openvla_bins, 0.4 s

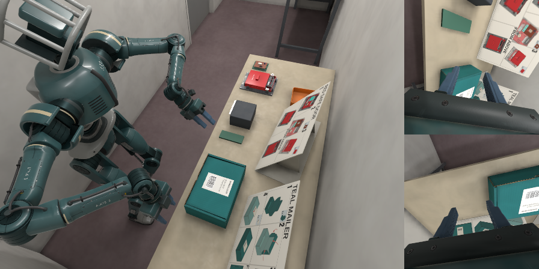R -120 269 857, 28 64 71, 37 -76 54, 60. L 26 -48 1084, 70 62 37, 61 -23 -76, 50. Base. Camera 1833, -6 -59 -80

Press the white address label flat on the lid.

124 131 124 128 128 128 139 128 128 128 128 128 128 116 128 128 128
